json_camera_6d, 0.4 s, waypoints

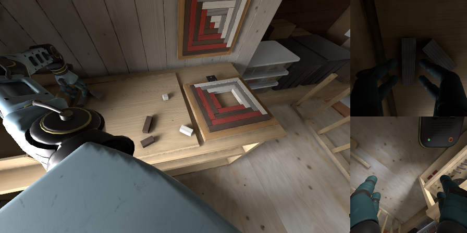R 436 265 233, 0 57 82, -79 -50 35, 112, tips 19 -66 131, 19 66 131, -19 66 131, -19 -66 131. L -532 -131 687, 0 58 82, 99 -11 8, 40, tips 18 28 131, 19 -28 132, -19 -28 131, -19 28 132. Base. Head 38 55. Camera 552, 0 -57 -82
{"right": {"position": [0.436, 0.265, 0.233], "rotation": [-0.614, 0.648, -0.451, -0.789, -0.504, 0.351], "gripper": 0.112, "thumb": [0.019, -0.066, 0.131], "index": [0.019, 0.066, 0.131], "middle": [-0.019, 0.066, 0.131], "ring": [-0.019, -0.066, 0.131]}, "left": {"position": [-0.532, -0.131, 0.687], "rotation": [-0.137, -0.810, 0.570, 0.991, -0.110, 0.081], "gripper": 0.040, "thumb": [0.018, 0.028, 0.131], "index": [0.019, -0.028, 0.132], "middle": [-0.019, -0.028, 0.131], "ring": [-0.019, 0.028, 0.132]}, "base": [0.000, 0.000, 0.000], "head": [0.662, 0.961]}

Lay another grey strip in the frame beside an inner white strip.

{"right": {"position": [0.436, 0.265, 0.233], "rotation": [-0.614, 0.647, -0.451, -0.789, -0.505, 0.350], "gripper": 0.112, "thumb": [0.019, -0.066, 0.131], "index": [0.019, 0.066, 0.131], "middle": [-0.019, 0.066, 0.131], "ring": [-0.019, -0.066, 0.131]}, "left": {"position": [-0.531, -0.115, 0.710], "rotation": [-0.136, -0.811, 0.570, 0.991, -0.110, 0.081], "gripper": 0.028, "thumb": [0.018, 0.022, 0.131], "index": [0.019, -0.022, 0.132], "middle": [-0.019, -0.022, 0.131], "ring": [-0.019, 0.022, 0.132]}, "base": [0.000, 0.000, 0.000], "head": [0.660, 0.960]}
